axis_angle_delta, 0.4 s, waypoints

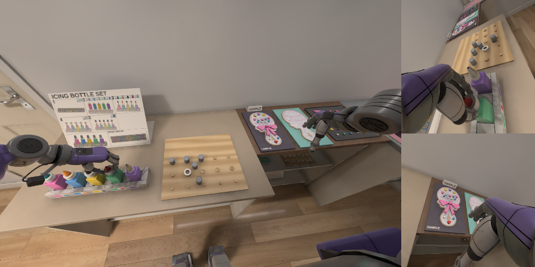R 332 -450 1062, 0 0 -100, 88 -48 0, 96, tips 15 -12 123, 21 106 124, 4 106 125, -13 107 122. L 378 307 944, 0 1 -100, -41 91 0, 26, tips 16 -26 124, 23 -68 125, 6 -67 125, -10 -43 56. Base. Camera 83 -12 1430, 65 -10 -75, -15 -99 0

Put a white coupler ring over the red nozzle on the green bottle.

right position: 0.0 0.0 0.0; thumb: 0.0 0.0 0.0
left position: 0.0 0.0 -0.2; rotation: -0.01 0.01 -1.00 48.3; gripper: 1.1; thumb: 0.0 -1.6 -0.4; index: -0.1 0.6 -0.1; middle: 0.0 0.8 -0.3; ring: 0.0 0.0 0.0
base: 0.0 0.0 0.0
